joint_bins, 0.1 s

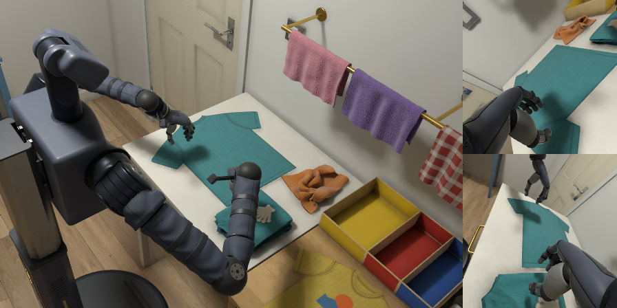R joints 32 53 -40 115 72 -66 -18, 463 -179 905, 0 0 -100, 48 88 0, 25, tips 15 19 125, 15 75 125, 6 43 74, -10 40 66, -21 39 60. L joints 51 50 -70 125 31 -74 60, 472 142 899, 1 0 -100, -97 23 -1, 45, tips 15 -17 125, 21 -76 125, 4 -77 125, -12 -78 122, -27 -79 109. Torso joints 719. Base. Camera -256 -965 2095, 48 54 -69, 78 -62 6

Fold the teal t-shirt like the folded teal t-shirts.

131 123 125 123 130 126 119 68 128 128 128 128 128 128 128 128 128 128 128 128 128 128 128 125 133 127 131 127 131 127 119 128 128 128 128 128 128 128 128 128 128 128 128 128 128 128 128 128 128 128
